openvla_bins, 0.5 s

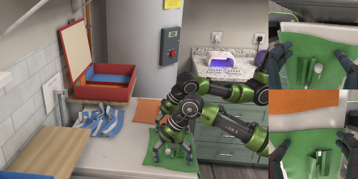R 167 180 1049, 10 91 40, 99 -4 -16, 106, tips 0 -63 146, 12 61 147, -12 61 147. L 144 260 876, 10 91 40, -99 4 17, 99, tips 0 59 145, 12 -57 147, -12 -56 146. Base. Camera 628, 1 -91 -42

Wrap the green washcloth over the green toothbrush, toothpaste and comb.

111 127 130 128 128 128 218 128 128 128 128 128 128 128 128 128 111 127 129 128 128 128 202 128 128 128 128 128 128 128 128 128 128 128 128
